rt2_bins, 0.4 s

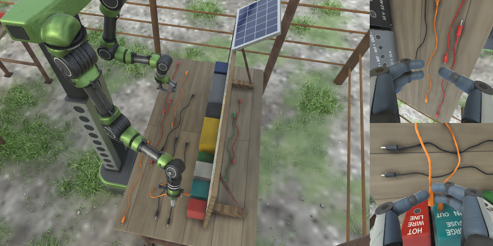R 487 -451 935, -1 11 -99, -6 99 11, 5, tips 0 -13 127, 12 8 130, -12 11 131. L 320 193 972, 38 -3 -92, -92 0 -38, 24, tips 0 21 129, 12 -20 131, -12 -20 130. Base. Camera 612 -872 2248, -10 55 -83, 98 18 0

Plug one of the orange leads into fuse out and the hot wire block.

0 140 110 108 128 128 128 255 128 128 128 128 128 128 128 128 128 128 128 128 128 128 128 205 128 128 128 128 128 128 128 128 128 128 128 128
